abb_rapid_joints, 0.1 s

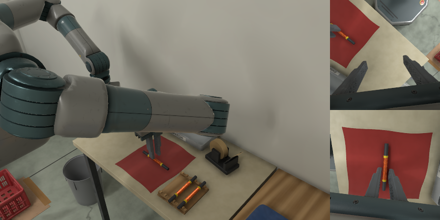R joints 65 17 -104 95 62 -72 0, 506 -21 44, 0 1 -100, 100 -8 0, 20. L joints 86 37 -122 124 -114 64 144, 443 175 148, 0 0 -100, -77 64 0, 99. Torso joints 896. Base. Camera -64 -754 916, 54 61 -58, 72 -69 -6
T_ROB_R: MoveAbsJ [64.6,17.0,-104.3,94.6,62.3,-71.6,0.0], vmax, fine, tool0;
T_ROB_R: g_MoveTo 19.7;
T_ROB_L: MoveAbsJ [85.5,36.9,-121.6,123.9,-114.0,64.3,143.8], vmax, fine, tool0;
T_ROB_L: g_MoveTo 99.0;
Set_torso [895.9];
Set_base [0.0,0.0,0.0];

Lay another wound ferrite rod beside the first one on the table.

T_ROB_R: MoveAbsJ [64.9,19.7,-101.8,98.7,62.2,-74.6,10.9], vmax, fine, tool0;
T_ROB_R: g_MoveTo 21.2;
Set_base [0.0,-0.1,0.0];
